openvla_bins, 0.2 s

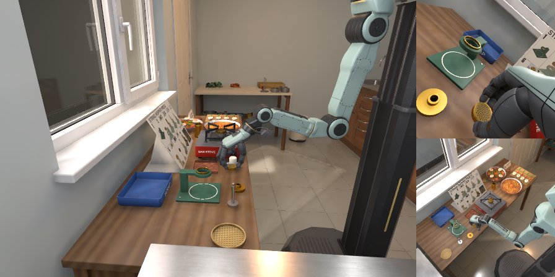R 107 116 1104, -1 94 35, -100 1 -5, 38, tips 20 27 148, 31 85 150, 8 85 149, -13 50 69. Base. Camera 561, -1 -94 -35

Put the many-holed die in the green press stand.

123 98 111 128 128 128 52 128 128 128 128 128 128 128 128 128 128 129 127 128 128 128
